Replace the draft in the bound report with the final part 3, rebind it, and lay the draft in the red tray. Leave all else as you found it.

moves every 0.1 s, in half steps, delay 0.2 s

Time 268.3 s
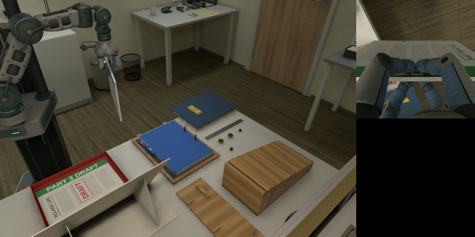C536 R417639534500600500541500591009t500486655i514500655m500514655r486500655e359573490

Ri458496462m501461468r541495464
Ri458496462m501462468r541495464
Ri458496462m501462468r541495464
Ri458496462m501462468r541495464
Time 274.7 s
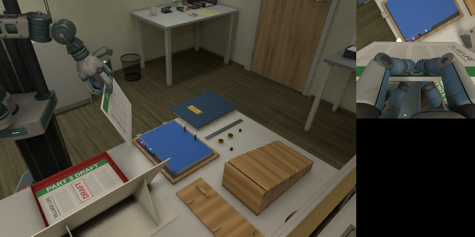C536 R429631474541591506446530421009t500486655i514500655m500514655r486500655e331562458

R554534471507482464500i458494461m502463469r541494463
R548536474507480464500i458494461m502463469r541494464
R541540480510478466500i457494461m502463469r541494464
R539542482510476466500i457494461m502463470r541494464
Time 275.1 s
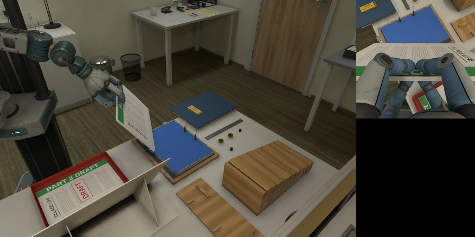C536 R442638466562578513461545420009t500486655i514500655m500514655r486500655e333564453

R535546481512476465500i457494461m502463470r541494464
R530550478512478465500i457494461m502463470r541494464
R526552477514478467500i457494461m502463470r541494464
R522556475516478468500i457494461m502463470r541494464
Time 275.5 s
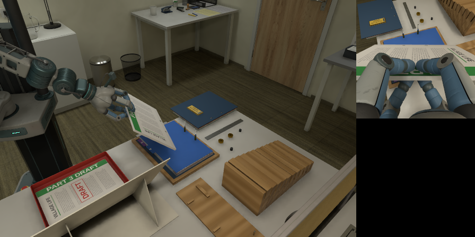C536 R451648462575558530488558419009t500486655i514500655m500514655r487500655e344573443

R519560470516476468500i457494461m502463470r541494464
R514564465518478468500i457494461m502463470r541494464
R511560463519480470500i457494461m502463470r540494464
R508554466515482475500i457494460m502463470r540494464
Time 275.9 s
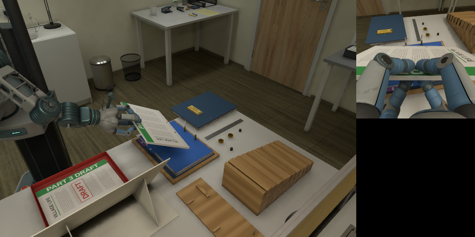C536 R456659458579541545509565424009t500486655i514500655m500514655r487500655e353587433

R505540475512486479500t501527481i457494460m502463470r540494464
R501528484509490486500i458494461m502464470r540494464
R498514492t501527482i458494461m502464470r540494465
Ri458494462m502464471r540494465
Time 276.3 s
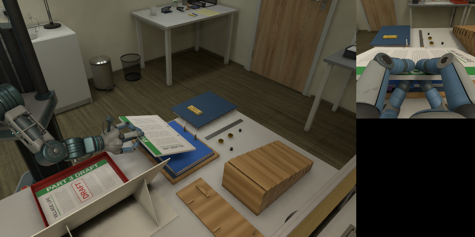C536 R458670451578523559529569434009t500485655i514500655m500514655r487500655e361611420

R498498500501500496500i458494461m502464471r540494465
R500496500i457494461m502464471r540494465
Rt501528481i457494461m502464471r540494465
R502498502504500497500i458494461m502464471r540494465
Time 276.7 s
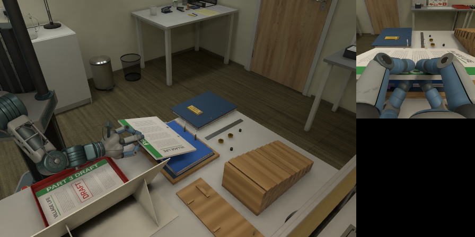C536 R458672450577520561533569436009t500485655i514500655m500513655r487500655e362616418

R507502507505500495500i458494461m502464471r540493465
R517508515505502493500t501527482i457494461m502464471r540493465
R529514525507502493500t501527482i457494461m502464472r540493466
R538518529508500490500t501527482i457494461m502464472r540493466
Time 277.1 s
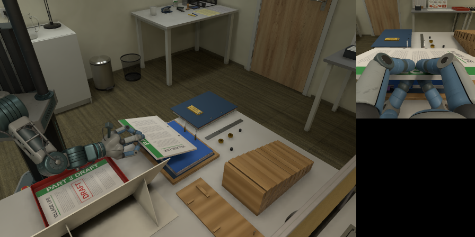C536 R459672450577518561534570437009t500485655i514500655m500513655r487500655e363618418

R543520530510500488500t501528481i458494461m502464472r540493465
R540518529508500488500t501528481i457494461m502464472r540493466
R534512528508502488500i457494461m502464472r540493466
R527508523506502491500t501527482i457494461m502465472r540493466
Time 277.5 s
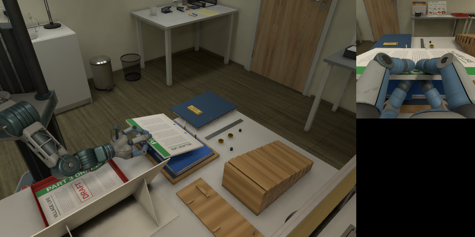C536 R466676456578511562537571440009t500485655i514500655m500513655r487500655e369627421

R524504520507500493500t501527482i457494461m502465472r540493466
R524504518505500493500i457494460m502465472r540493465
R522504518t501528481i457494461m502465473r540493466
R517506513503502495500t501528481i457494461m502465473r539493466
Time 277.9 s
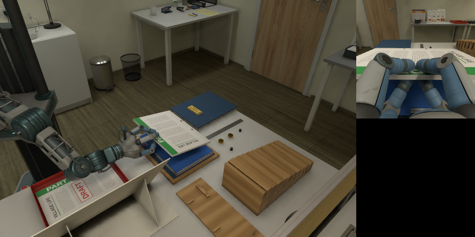C536 R473678461579504562541571443009t500485655i514500655m500514655r487500655e374636425

R510506508t501528481i457494460m502465472r539493466
R505510505503500495500i457494460m502465473r539493466
R500510502i457494460m502465473r539493466
R498512502i457493460m502465473r539493466
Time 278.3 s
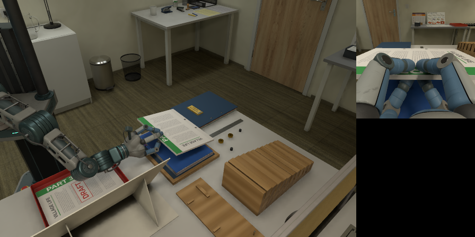C536 R477679464579502562543571444009t500485655i514500655m500514655r487500655e376640428

R498510500t501527481i457493460m502465473r539493466
R500510500t501527481i457493460m502465473r539493466
R500514500t501528481i457493460m502465473r539493466
R498514500t501528481i457493460m502465473r539493466
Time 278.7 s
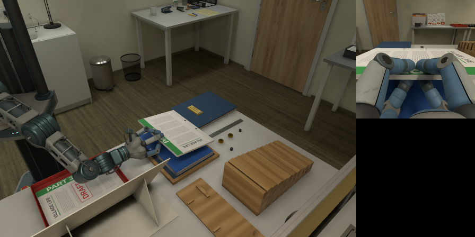C536 R477682464579501562543571444009t500485655i514500655m500514655r487500655e376644429

R498516500t501528481i457493460m502465473r539493466
R498512500t501527481i457493460m502465473r539493466
R498510502t501528481i457493460m502465473r539493466
Rt501528481i457493460m502465473r539493466
